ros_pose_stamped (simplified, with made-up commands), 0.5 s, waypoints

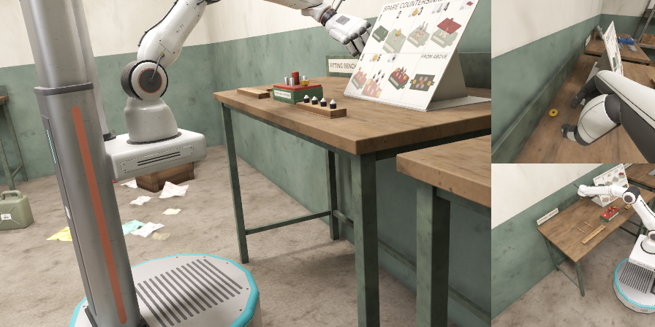R 825 -212 966, 49 -16 -85, -26 -97 4, 26, tips 21 33 177, 22 98 178, 9 62 105, -14 57 94, -30 55 85. Base. Camera -375 -1227 1058, 50 82 -28, 83 -55 -11
pose: {position: {x: 0.8255, y: -0.2117, z: 0.9656}, orientation: {x: 0.955, y: -0.121, z: 0.264, w: 0.052}}
gripper: {position: 0.0255}
thumb: {thumb_x: 0.0212, thumb_y: 0.0333, thumb_z: 0.1767}
index: {index_x: 0.0220, index_y: 0.0984, index_z: 0.1777}
middle: {middle_x: 0.0088, middle_y: 0.0618, middle_z: 0.1054}
ring: {ring_x: -0.0140, ring_y: 0.0574, ring_z: 0.0939}
little: {little_x: -0.0305, little_y: 0.0554, little_z: 0.0848}
base: {forward: 0.0000, left: 0.0000, turn_left: 0.000}

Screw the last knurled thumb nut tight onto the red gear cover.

pose: {position: {x: 0.8721, y: -0.2633, z: 0.8997}, orientation: {x: 0.949, y: -0.137, z: 0.280, w: 0.056}}
gripper: {position: 0.0249}
thumb: {thumb_x: 0.0213, thumb_y: 0.0342, thumb_z: 0.1760}
index: {index_x: 0.0218, index_y: 0.0987, index_z: 0.1777}
middle: {middle_x: 0.0087, middle_y: 0.0619, middle_z: 0.1053}
ring: {ring_x: -0.0142, ring_y: 0.0569, ring_z: 0.0936}
little: {little_x: -0.0299, little_y: 0.0553, little_z: 0.0842}
base: {forward: 0.0001, left: 0.0000, turn_left: 0.000}
